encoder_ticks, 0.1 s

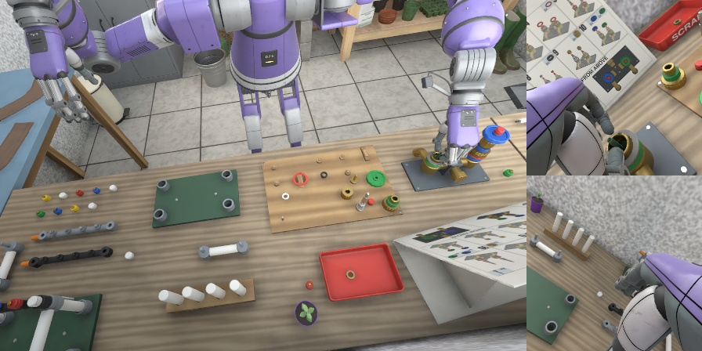R joints 3 70 77 124 91 -110 15, 295 -437 317, 0 0 -100, 100 0 0, 96, tips 15 -12 123, 21 106 124, 4 106 125, -13 107 122. L joints 129 93 -120 114 70 -37 19, 457 389 79, 7 -2 -100, -98 18 -7, 9, tips 18 -30 106, 18 -65 108, 6 -44 75, -10 -40 66. Torso joints 442. Base. Camera 792 -78 663, -53 -1 -85, 14 99 -9
2087,2840,2930,3460,3085,792,2221,96,15,-12,123,21,106,124,4,106,125,-13,107,122,3516,3102,687,3345,2848,1631,2268,9,18,-30,106,18,-65,108,6,-44,75,-10,-40,66,442,0,0,2048

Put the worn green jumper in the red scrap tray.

2087,2839,2930,3460,3085,792,2221,96,15,-12,123,21,106,124,4,106,125,-13,107,122,3516,3102,687,3345,2848,1630,2268,3,17,-34,106,18,-60,108,7,-44,74,-10,-40,66,442,0,0,2048
